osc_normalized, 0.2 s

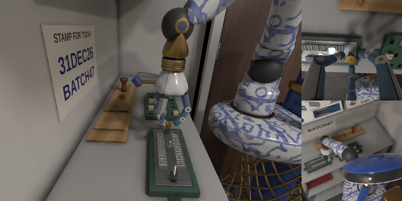R 430 193 61, 0 0 -100, -46 -89 0, 39, tips 0 -28 146, 24 13 147, -24 14 147. Base. Camera 492 611 307, -3 -91 -40, -100 0 5

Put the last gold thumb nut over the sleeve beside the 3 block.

[0.060, -0.089, 0.050, -0.001, 0.000, 0.208, 0.43, 0.000, 0.000, 0.000, 0.000, 0.000, 0.000, 0.000, 0.000, 0.000, 0.000, 0.000, 0.000]
